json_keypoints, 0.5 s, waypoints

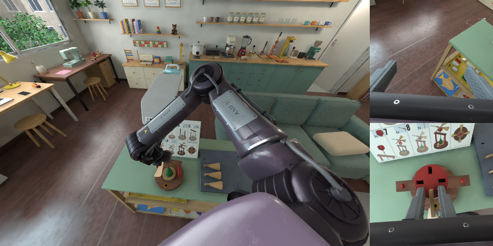R 487 -144 294, 34 -34 -88, -71 -70 0, 20. L 241 398 347, 83 -2 -56, 7 -99 13, 110. Base. Head -34 43. Camera 138 -29 874, 60 -42 -69, -56 -83 2
{"right": {"points": [446.2, -102.5, 399.1, 500.9, -129.5, 293.8, 472.2, -157.7, 293.8]}, "left": {"points": [141.2, 399.9, 413.7, 245.3, 333.6, 355.4, 236.4, 462.1, 338.3]}, "base": [0.0, 0.0, 0.000], "head": [-0.596, 0.752]}

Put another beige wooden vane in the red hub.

{"right": {"points": [436.8, -93.7, 422.3, 490.8, -121.0, 316.8, 462.2, -149.2, 317.1]}, "left": {"points": [140.5, 400.0, 413.7, 244.3, 333.3, 355.4, 235.8, 461.8, 338.0]}, "base": [0.0, -0.4, 0.000], "head": [-0.594, 0.753]}
